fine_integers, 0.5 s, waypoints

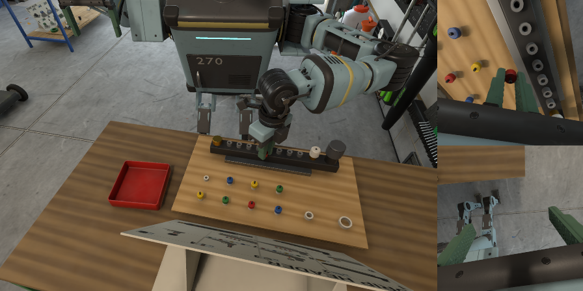R 253 -351 324, 0 0 -100, 0 -100 0, 110. L 477 136 96, 1 0 -100, -71 71 -1, 16. Base. Camera 942 42 629, -67 -5 -74, -7 100 -1
25294,-35055,32423,-31398,9,-11,11000,47730,13556,9637,-11953,28953,-57,1625,0,0,0

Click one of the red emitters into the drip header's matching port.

25283,-35031,32413,-31408,8,-3,11000,44975,23647,10259,-20414,23784,-58,0,-6,13,0
